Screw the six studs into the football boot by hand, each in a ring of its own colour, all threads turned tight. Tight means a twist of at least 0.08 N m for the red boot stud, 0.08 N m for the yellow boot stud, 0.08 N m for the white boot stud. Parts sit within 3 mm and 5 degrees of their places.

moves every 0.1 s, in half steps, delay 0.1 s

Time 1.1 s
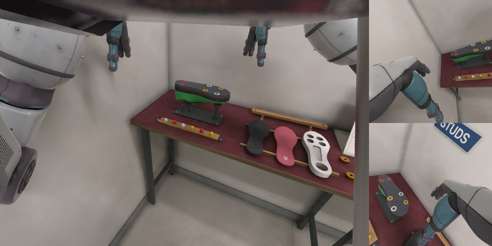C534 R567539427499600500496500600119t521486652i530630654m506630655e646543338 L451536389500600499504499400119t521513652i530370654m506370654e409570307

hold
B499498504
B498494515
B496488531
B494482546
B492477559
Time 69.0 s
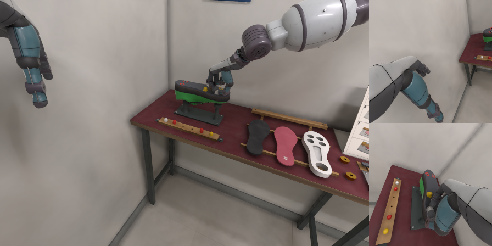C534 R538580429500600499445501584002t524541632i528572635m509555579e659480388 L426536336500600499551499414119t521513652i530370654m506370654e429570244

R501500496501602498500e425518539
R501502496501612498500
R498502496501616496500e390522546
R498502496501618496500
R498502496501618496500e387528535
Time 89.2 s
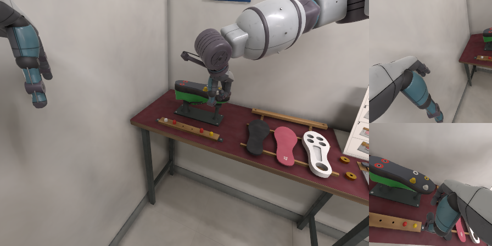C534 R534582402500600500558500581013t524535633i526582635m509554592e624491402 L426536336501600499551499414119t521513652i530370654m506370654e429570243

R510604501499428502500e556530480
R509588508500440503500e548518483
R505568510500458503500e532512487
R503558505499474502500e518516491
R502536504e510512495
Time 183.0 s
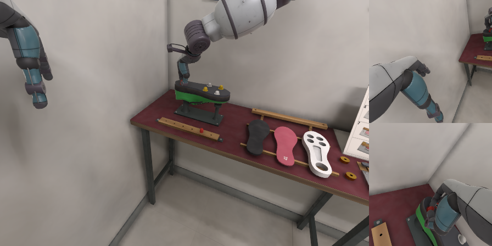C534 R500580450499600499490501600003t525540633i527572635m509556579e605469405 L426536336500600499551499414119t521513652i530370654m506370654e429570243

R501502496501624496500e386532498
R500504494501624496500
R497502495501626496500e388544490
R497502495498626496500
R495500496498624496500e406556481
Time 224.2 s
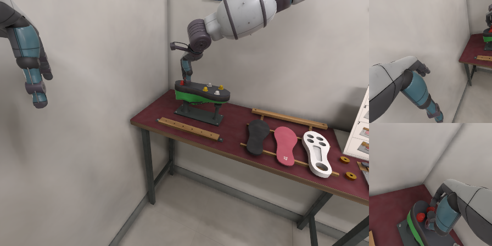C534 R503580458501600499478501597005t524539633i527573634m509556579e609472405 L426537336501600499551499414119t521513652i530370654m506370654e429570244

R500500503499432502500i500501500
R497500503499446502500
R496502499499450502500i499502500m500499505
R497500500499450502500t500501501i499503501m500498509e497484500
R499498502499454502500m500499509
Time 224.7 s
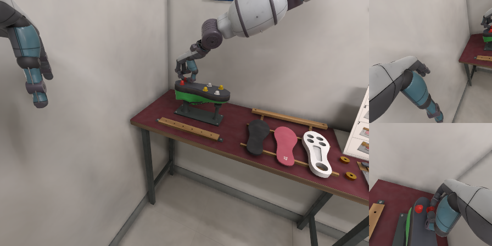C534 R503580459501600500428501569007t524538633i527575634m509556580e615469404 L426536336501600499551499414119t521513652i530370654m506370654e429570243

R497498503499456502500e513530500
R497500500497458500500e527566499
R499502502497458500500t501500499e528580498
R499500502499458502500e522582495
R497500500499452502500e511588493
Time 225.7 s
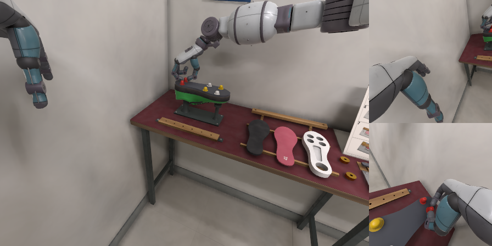C534 R502579459500600501401500485006t524539633i526577635m509554590e616501402 L426536336500600499551499414119t521513652i530370654m506370654e429570244

R495508496498438499500i501496500
R496500499t500501500i499500500
Rt500504499i500499499m500500499
R503502500500506497500t500506498i500497498m500499496
R502500501500538497500t501503499i501498499
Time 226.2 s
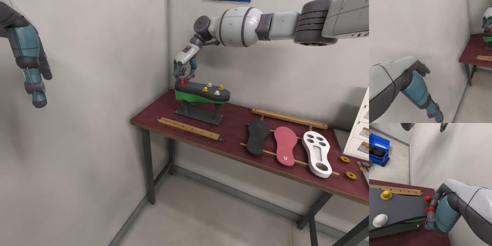C534 R501580459500600500416500445004t524539633i527574635m509555592e602509402 L426536336501600499551499414119t521513652i530370654m506370654e429570244

R500502503501572498500t501503499i500497499m500500496
R504500501500584500500m500500496
R504500498502578501500t501504499i500497499m500500496
R503500500502570501500i501496498m500500496
R501500498502568501500t501505498m500500496
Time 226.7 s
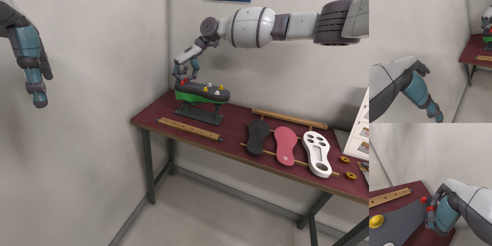C534 R502580459502600500400502495002t524541633i527573635m509554586e618507401 L426536336501600499551499414119t521513652i530370654m506370654e429570244

R501500498502566501500t501506498i501494498m500500496
R501500498502564501500m500500496e531492495
R500502497502562501500t502506498m500501497e522520490
R500502497503564500500e514550483
R500502497503572500500e502572479
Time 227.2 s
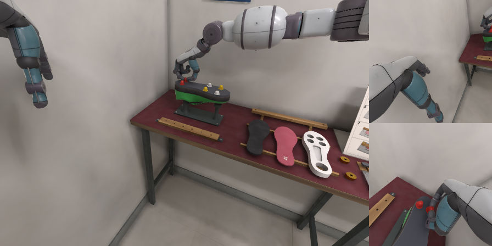C534 R503580459501600499413502550002t523541633i527572635m509554580e627505399 L426536336501600499551499414119t521513652i530370654m506370654e429570244

R500502497503578500500e487588476
R498502496503588500500e464604472
R501502496504602498500i501496498m500501499
R498500496504584498500t501503499i500498499
R497498497504544498500t500499500i500499500m500499500
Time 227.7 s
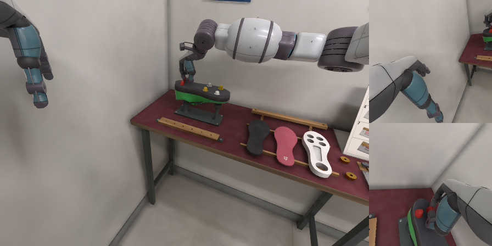C534 R504580459499600498469502595002t523541633i527572635m509555579e622526394 L426536336500600499551499414119t521513652i530370654m506370654e429570244

R497498500503486497500i500501500m500499501
R496498502500432497500t501499500
R497498503498408499500t501499500i500501500e551460504
R497498503499410502500t501499500i500502500
R497498503500416503500t500498500i500502500
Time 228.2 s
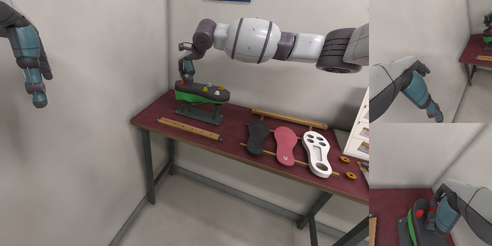C534 R503580459501600499451502587005t523539633i527574635m509555579e624524394 L426536336501600499551499414119t521513652i530370654m506370654e429570244

R496502502499422502500
R497500503499426502500t500499500i500501500m500500501
R496496502497428503500t500501500i499502500m500499507
R497500500497426503500t501501500m500500507
R497500500499424502500m500500508e456498512
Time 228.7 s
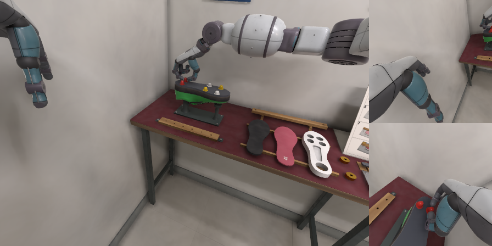C534 R502580459501600500407501537008t523537633i527576635m509554581e625520395 L426536336500600499551499414119t521513652i530370654m506370654e429570243

R496500499499424502500t501501500m500500507
R496498499497420500500t500503500i500497500m500500506
R496500499497412500500t500505500i500495500
R494502498498412499500i501495500
R494502498498442499500t500500501i500501500
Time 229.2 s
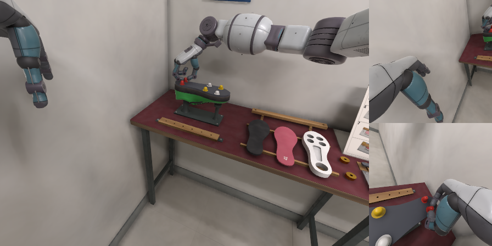C534 R502580459500600501405500468004t524540633i527575635m509554592e610520398 L426536336500600499551499414119t521513652i530370654m506370654e429570244

Rt500500499i500498499
R501502498t500504498i500497498m500500496
R501502498500506497500t501505497i501494497
R500502500500536497500i501495498m500500496e545500496
R502500501500572500500t501506498i501495498m500500496
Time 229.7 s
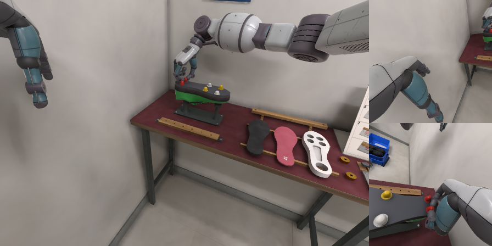C534 R502580459500600500416500446002t524541633i527573635m509554589e600519399 L426536336500600499551499414119t521513652i530370654m506370654e429570244

R504500501502586501500m500500496
R506500500502584501500m500500496
R503500500502578501500m500500496
R500502497502576501500m500500496e560506485
R500502497502576501500e541532477
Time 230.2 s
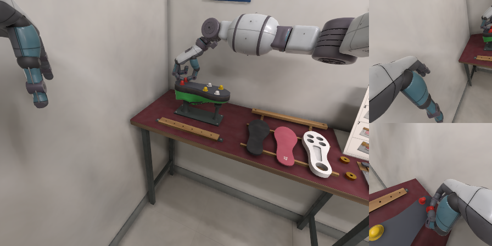C534 R502580460502600500401502510002t523541633i527573635m509555584e620519396 L426536336501600499551499414119t521513652i530370654m506370654e429570243

R500500497503576503500m500501497e520562470
R500500497503582503500e497588461
R498502496503590500500e469608453
R498500496503596500500e442612448
R498502496503602497500
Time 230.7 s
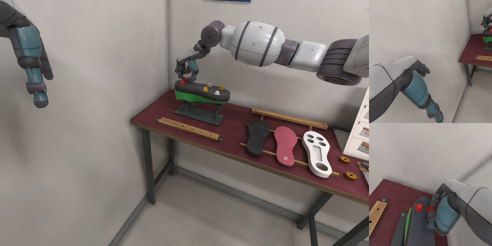C534 R503580459500600498431501572002t523541633i527572635m509556579e623536388 L426536336500600499551499414119t521513652i530370654m506370654e429570244

R498502496503598497500
R497502497504564495500
R496502499503526497500
hold
hold
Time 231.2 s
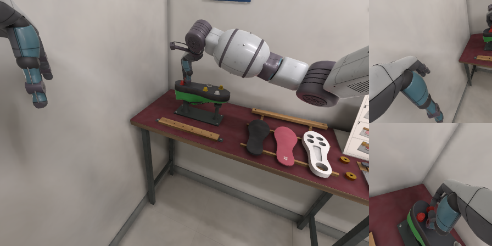C534 R504580459499600499488501599002t522541633i527572635m509556579e611548383 L426536336500600499551499414119t521513652i530370654m506370654e429570243

R497500500t503504499i500497499
R497500500500492497500t501501500i500499500
R497500503500456497500t500499500i500501500
R496500505498418499500
R498500506499404502500t500499500
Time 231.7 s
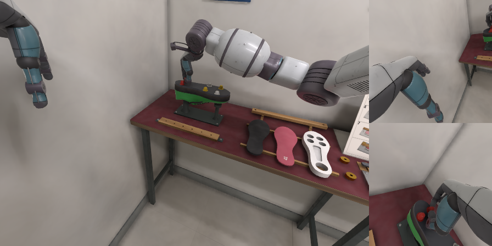C534 R503580459501600499476501597004t522540633i527573635m509556579e613547383 L426536336501600499551499414119t521513652i530370654m506370654e429570243

R499498504499406502500i500501500e546456520
R499498504499410502500t500498500i500502500e531452526
R498498506497414503500
R496500502497418503500
R496498502497418503500t501500500i499502500m500499502
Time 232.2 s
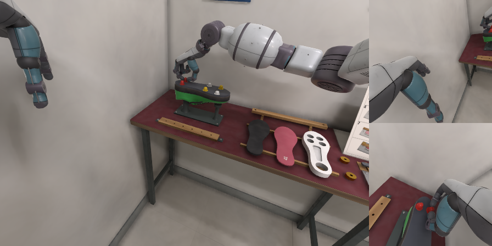C534 R503580459502600500413501550007t522538633i527575635m509556579e621537388 L426536336500600499551499414119t521513652i530370654m506370654e429570244

R497498500499416502500t501501500m500499505
R497498500497414500500t502502500i500499500m500499513
R496500499497410500500t501506500i500496500
R496500499497404500500
R496500499497422500500t501500500i500496500
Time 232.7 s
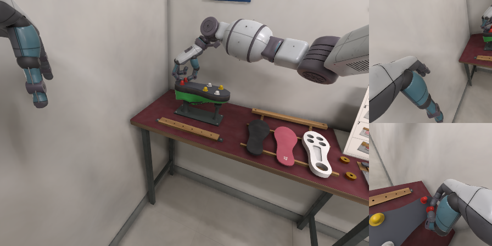C534 R502580459501600501403501478004t524540633i527575635m509554591e608532393 L426536336500600499551499414119t521513652i530370654m506370654e429570244

R497502497498458499500t500500499i500499499
Rt500503498i500497498m500500498
Rt500507498i501496498m500499496
R500500500498520499500
R500502503498558499500t501506498i501495498m500500496e566520487
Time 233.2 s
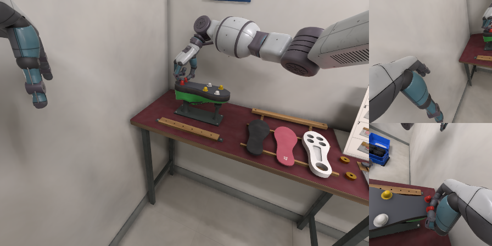C534 R502580459500600501416501445002t524541633i527573635m509554591e596528396 L426536336500600499551499414119t521513652i530370654m506370654e429570244

R503502503500586500500m500500496
R504502498502596501500m500500496e595544468
R503502497502596501500m500500496e564570452
R501502498502596501500m500500496e526596438
R501502498503596500500m500500496e500604432
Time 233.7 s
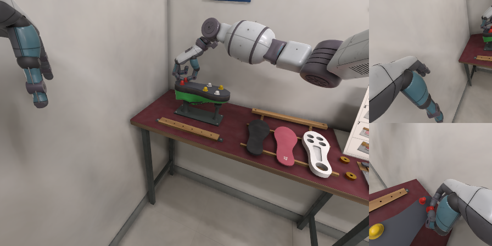C534 R503580459501600499401501510001t523541633i527573635m509554584e614537389 L426536336501600499551499414119t521513652i530370654m506370654e429570243

R501502498503596500500
R501502498504596498500m500501498e485556459
R500502497504598498500
R500504497504604498500
R500502497504604498500t502505498i501497499m500501499
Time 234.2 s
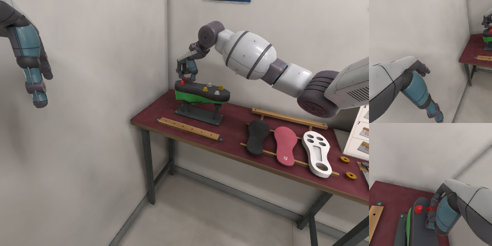C534 R504580459500600498442501581002t523541633i527572634m509555580e611555377 L426536336500600499551499414119t521513652i530370654m506370654e429570243

R497500497503570497500t500502500i500499500m500500499
R496500499503522497500t500499500i500501500m500499500
R496500502501460496500m500499501
R497500503500414497500i500501500
R499498504498396499500t501499500i500501500
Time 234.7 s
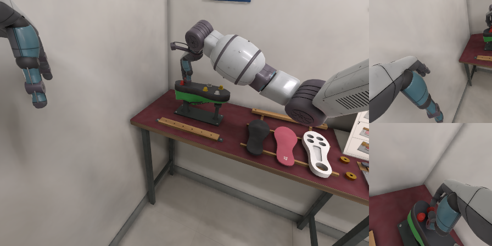C534 R503580459500600499476501597004t522540633i527573635m509554579e604560374 L426536336501600499551499414119t521513652i530370654m506370654e429570243

R499498504499396502500t501498500i500502500
R496498505497400503500
R496498505497404503500
R497498503497406503500i500501500m500500501e491448539
R499500502497406503500
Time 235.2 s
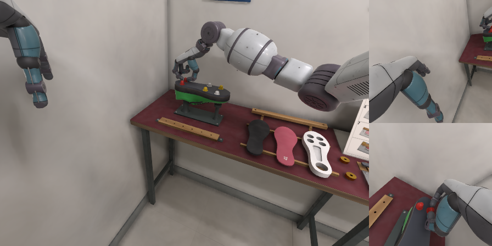C534 R502580459502600500410501543007t523537633i527575635m509554580e613549382 L426536336500600499551499414119t521513652i530370654m506370654e429570243

R499498502496406502500t500502500i499500501m500500511
R496500499497402500500t501502500i500496501m500500512
R494500498497398500500
R494500498497420500500i500499500
R498502499497460500500t500502499i500499498
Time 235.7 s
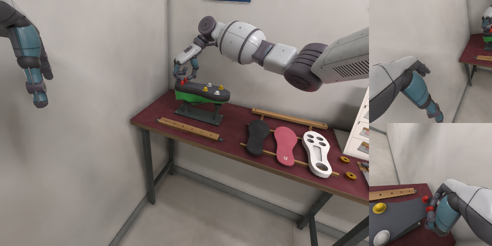C534 R502580459500600501408501461004t524539633i527574636m509554592e598536391 L426536336500600499551499414119t521513652i530370654m506370654e429570244

Rt500505498i500497497m500500497
Rt500507498i501495498m500499496
R503500500501526498500
R502500501501568498500m500500496
R501500498501596498500t501506498i501495498m500500496e576578454
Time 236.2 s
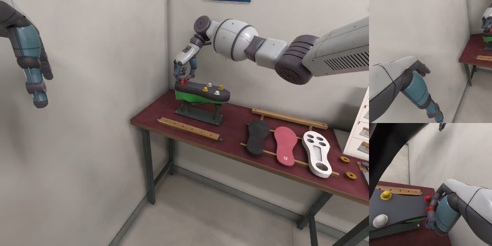C534 R501581459500600500413501450001t524541633i527572635m509553589e594534392 L426536336500600499551499414119t521513652i530370654m506370654e429570243

R503500500502604501500m500500496e541608430
R503502500502604501500i501495498m500500496e522606424
R503502500502604501500m500500496
R501500498503602500500e515560448
R503502497504602501500m500501497
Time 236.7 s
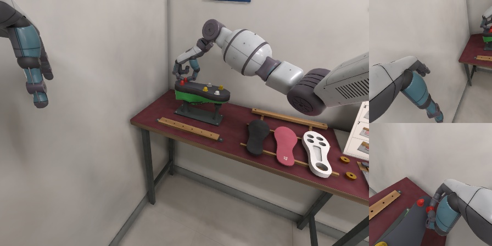C534 R503581460501600498406502535001t523541633i527572635m509554583e605555378 L426536336501600499551499414119t521513652i530370654m506370654e429570244

R501502496503604500500
R501502496504608498500
R498502496503608497500t503506498m500501498
R497502497504578498500
R496502499503536497500
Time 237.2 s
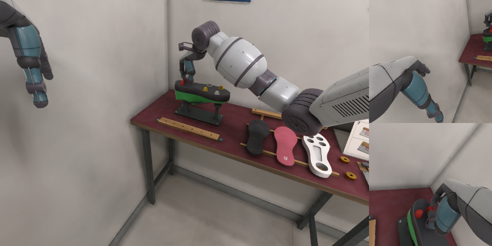C534 R504581459499600498472501596002t523541633i527572635m509555579e597566368 L426536336500600499551499414119t521513652i530370654m506370654e429570244

hold
hold
Rt503506498i500496498
R494500500501492498500t501502499i500498499
R495500503498456499500t500499500i501500500
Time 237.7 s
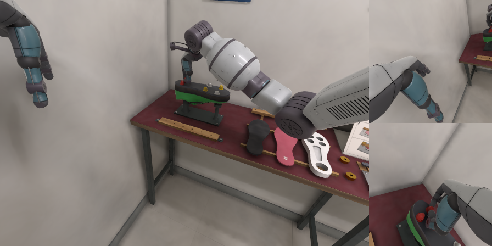C534 R504580459500600499487501599002t523541633i527572635m509556578e593567367 L426536336500600499551499414119t521513652i530370654m506370654e429570244

R495500503498414499500i500501500
R496498505500394500500i500501500
R499500504499394502500t501500500
R497498503497396503500t500498500i500503500
R496498505497398503500
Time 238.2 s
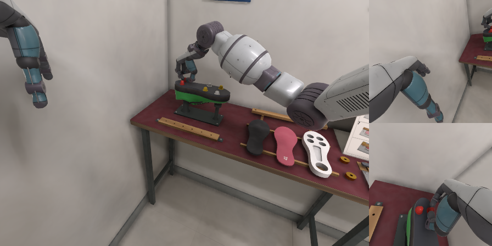C534 R503580459502600500428501570005t523539633i527573635m509556578e605561373 L426536336500600499551499414119t521513652i530370654m506370654e429570243

R495498503496398502500
R494500500496398502500i499502500m500499504
R496498499496396502500t501504500i499497500m500499515
R497500497497392500500t501506500i500495500
R497498497497402500500t501506500
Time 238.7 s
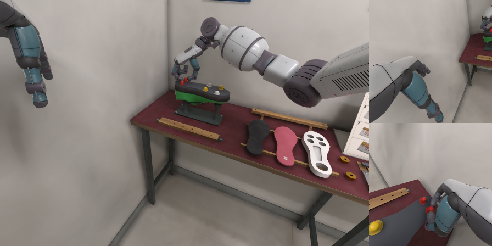C534 R502580459501600501401501487007t523538633i526576635m509554584e600547385 L426536336500600499551499414119t521513652i530370654m506370654e429570244

R496500499497442500500t501500500i500499500
R498502499497478500500t501502498i501498498m500500499
Rt500504497i501496497m500499496
R503502500500512500500t500505498i501495498
R502502501501552498500m500500496
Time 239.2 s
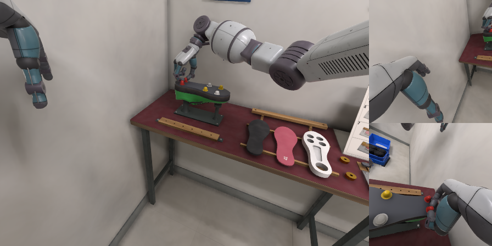C534 R502581459500600500417500445002t524541633i527573635m509554591e588537391 L426536336501600499551499414119t521513652i530370654m506370654e429570243

R502502501501588498500i500496499m500500496
R503500500502606501500i501497498m500500496e554596436
R503500500502608501500t501505498i501496498m500500496e529602422
R504502501502608501500t501507498i501495498m500500496
R503502500503606500500t502507498m500500496e516566440
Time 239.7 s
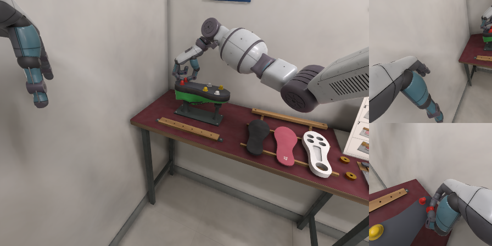C534 R503581459501600499401501512002t523541632i527572635m509554585e599554379 L427536336501600499551499414119t521513652i530370654m506370654e429570243

R503502497503608500500m500500496
R503504497503610500500m500501497
R500504497504612498500
R500504497504612498500t502506498m500501499
R498502496504582498500t501503499i500498499
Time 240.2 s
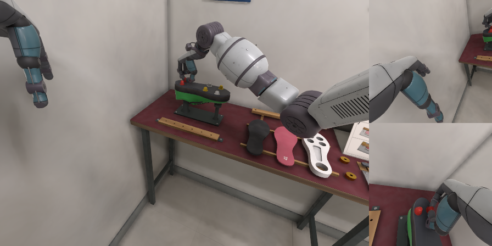C534 R504581459500600498452501588002t523541633i527572635m509555579e596568366 L426536336500600499551499414119t521513652i530370654m506370654e429570243

R497500497503538497500t501500500i500501500m500499501
R496500502501478496500t500499500
R496500505500426497500t501499500i500501500
R499500504500396500500t501499500
R499498504499388502500t501498500i500502500
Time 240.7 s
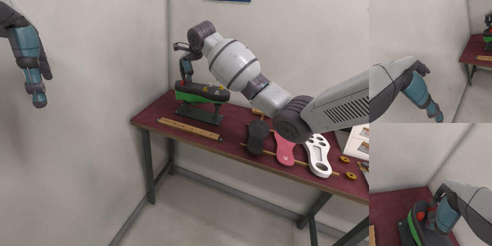C534 R503580459501600499464501593004t522539633i527573635m509554580e593569365 L426536336501600499551499414119t521513652i530370654m506370654e429570243

R498498506499390502500t500498500i500502500
R496496505497394503500t500498500i500502500e513448550
R496500502497394503500
R497498500496392502500t500501500i499502500m500500504
R497496500496390502500t501504500i500497500m499500513
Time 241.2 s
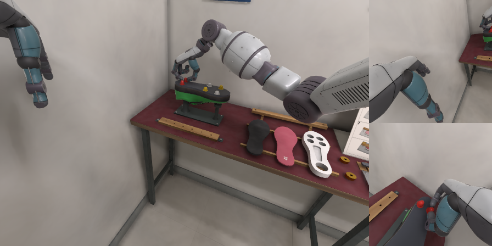C534 R502581459502600501403501525008t523537633i527576635m509554580e601557377 L426536336500600499551499414119t521513652i530370654m506370654e429570244

R496498499496388502500t501506500i500495500
R496502499497402500500
R497500500499444502500t500499500i500499500m500501502
R500502500498480499500t500501499i500498499m500501499
Rt500504498i501496498m500500496
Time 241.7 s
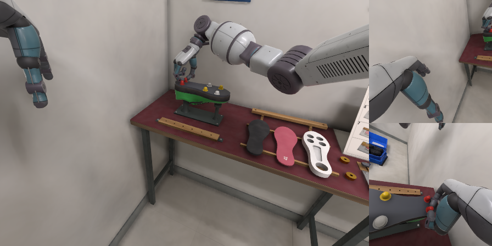C534 R501580459500600501416501446003t524540634i527573636m508554593e587539389 L426536336500600499551499414119t521513652i530370654m506370654e429570244

R502500501500516500500t501506498i501495497
R502502501500558500500i501495497m500500496
R504502501500594500500t501507498i501494498m500500496
R504502501502608501500m501500496e572582443
R504502501502606501500t501506498m501500496
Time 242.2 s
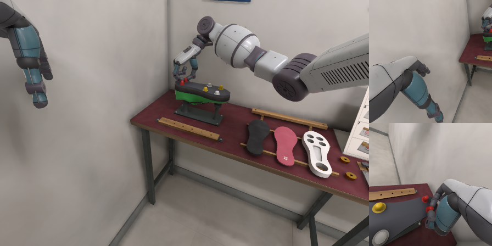C534 R502581459502600500403501477002t524541633i527572635m508554587e594547385 L426536336501600499551499414119t521513652i530370654m506370654e429570244

R503502500502604501500m500500496
R501504498503604500500
R503504497503606500500m500500496e497560445
R503504497503608500500
R501504496504612498500
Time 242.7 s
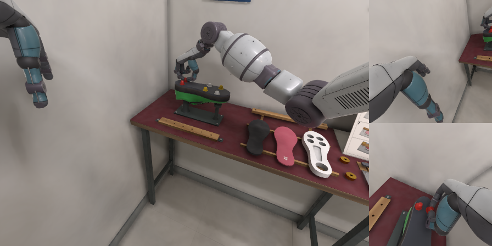C534 R503580460501600498424502565002t523541633i527571635m509554581e602562372 L426536336501600499551499414119t521513652i530370654m506370654e429570243

R501504496504612498500m500501498
R498504496504580498500
R497504497503536497500
hold
hold
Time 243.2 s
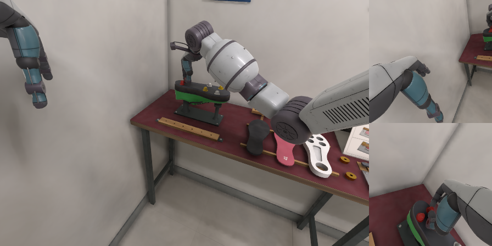C534 R504581459499600499488501599002t522541633i527571635m509555578e589570364 L426536336501600499551499414119t521513652i530370654m506370654e429570244

R497502500t502504499i500497499
R497502500500492497500t500501500i500499500
R496500502498454499500t500499500i500501500
R495500503498414499500
R496500505500392500500t501499500i500501500
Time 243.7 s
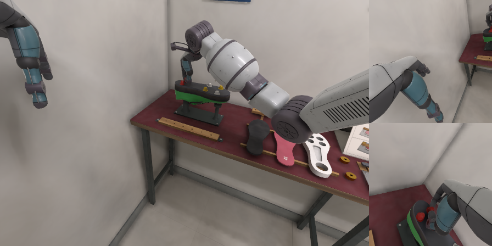C534 R504580459500600499476501597003t521540633i527572636m509555578e592569365 L426536336501600499551499414119t521513652i530370654m506370654e429570244

R497498503499388502500t500499500i500501500
R497498503497390503500t500497500i500503500
R495498503497394503500i500503499
R495498503497396503500t500498500m500500501
R494498500496396502500t501501500i499502500m500499507
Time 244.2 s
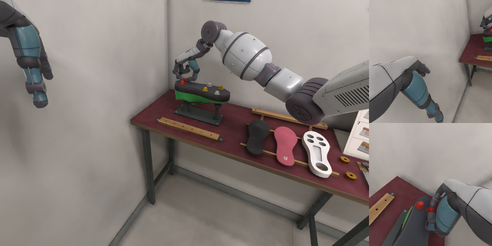C534 R503580459502600501407502537008t522537633i527575635m509555578e603558376 L426536336500600499551499414119t521513652i530370654m506370654e429570244

R497498500496392502500t502504500i500496500m500499515
R496498499496388502500t502505500
R496498499496410502500t501505500
R497500497497452500500t501504500i500501500
Rt500501499i500499499m499500500
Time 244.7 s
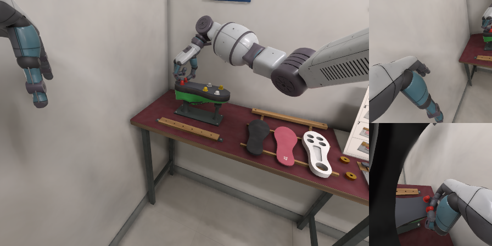C534 R501580459500600501413500450003t524540633i527573635m509554593e589540389 L426536336500600499551499414119t521513652i530370654m506370654e429570244

R501502498t501503498i501496498m500500496
R500502500500524500500t501504498i501494498
R500502503501566498500m500500496
R504502501501600498500t501506498i501495498m500500496e574582450
R506502500502610501500m500500496e552598432
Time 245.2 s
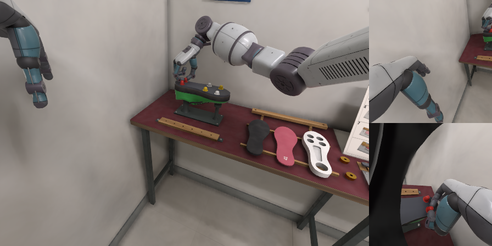C534 R502581459501600500407501463002t524541633i527571634m509554589e592543387 L426536336501600499551499414119t521513652i530370654m506370654e429570244

R506502500503610503500m500500496e533592426
R503502500502610501500m500500496
R503502497503610500500
R503504497503610500500m500500496e482558443
R501504496504610498500
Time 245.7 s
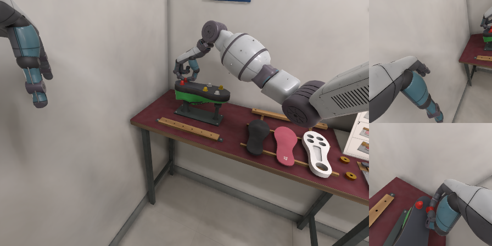C534 R503580460501600498417502555002t523541633i527572635m509555583e600562372 L426536336501600499551499414119t521513652i530370654m506370654e429570243

R501504496504612498500
R498502496504602498500t501504499i500497499m500501499
R497502497504562498500t500501500i500499500m500500501
R496500499503510497500t500499500i500501500
R496500502500450497500
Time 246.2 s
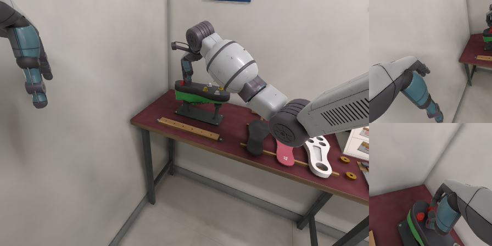C534 R504581459499600499486501599002t522541633i527572635m509555580e587571362 L426536336501600499551499414119t521513652i530370654m506370654e429570243

R496498505500408497500t501499500i500501500
R499498504500390500500t501499500i500501500
R499498504499390502500t501498500i500502500
R497498503497390503500
R495498503497390503500
